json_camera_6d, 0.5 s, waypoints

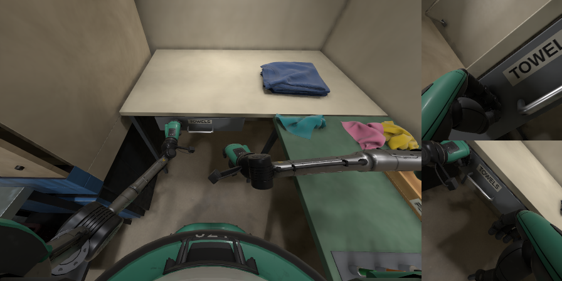R 71 89 531, -1 54 84, -23 -82 52, 60, tips 15 9 125, 21 84 126, 4 84 125, -12 85 122, -27 87 109. L -171 -78 783, 1 -21 98, -1 98 21, 0, tips 15 -40 124, 22 -50 125, 4 -47 124, -12 -51 122, -27 -53 110. Base. Head 0 49. Camera 1335, 0 -60 -80
{"right": {"position": [0.071, 0.089, 0.531], "rotation": [-0.973, 0.187, -0.132, -0.229, -0.824, 0.519], "gripper": 0.060, "thumb": [0.015, 0.009, 0.125], "index": [0.021, 0.084, 0.126], "middle": [0.004, 0.084, 0.125], "ring": [-0.012, 0.085, 0.122], "little": [-0.027, 0.087, 0.109]}, "left": {"position": [-0.171, -0.078, 0.783], "rotation": [1.000, 0.006, -0.005, -0.005, 0.977, 0.213], "gripper": 0.000, "thumb": [0.015, -0.040, 0.124], "index": [0.022, -0.050, 0.125], "middle": [0.004, -0.047, 0.124], "ring": [-0.012, -0.051, 0.122], "little": [-0.027, -0.053, 0.110]}, "base": [0.000, 0.000, 0.000], "head": [0.001, 0.851]}

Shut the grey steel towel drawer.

{"right": {"position": [0.071, 0.089, 0.531], "rotation": [-0.973, 0.187, -0.131, -0.229, -0.818, 0.528], "gripper": 0.060, "thumb": [0.015, 0.009, 0.125], "index": [0.021, 0.084, 0.126], "middle": [0.004, 0.085, 0.125], "ring": [-0.012, 0.085, 0.122], "little": [-0.027, 0.087, 0.109]}, "left": {"position": [-0.172, -0.083, 0.785], "rotation": [1.000, 0.005, -0.004, -0.004, 0.978, 0.208], "gripper": 0.000, "thumb": [0.016, -0.045, 0.122], "index": [0.021, -0.048, 0.124], "middle": [0.005, -0.050, 0.125], "ring": [-0.012, -0.051, 0.122], "little": [-0.027, -0.053, 0.110]}, "base": [0.000, 0.000, 0.000], "head": [-0.003, 0.840]}
